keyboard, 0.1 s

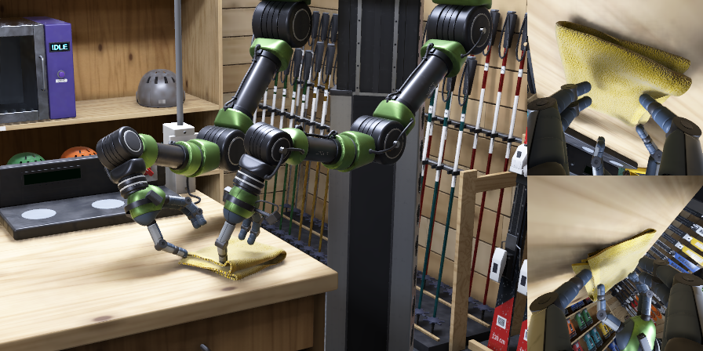R -155 608 1753, 75 65 12, 34 -54 77, 66, tips 0 -42 146, 12 41 146, -12 41 146. L -56 617 1718, -13 92 37, -54 24 -80, 67, tips 0 43 145, 12 -41 147, -12 -41 147. Camera 1561, 0 26 97, 100 0 0

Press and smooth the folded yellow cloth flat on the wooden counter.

L> d3 r4 w15 k1 l1
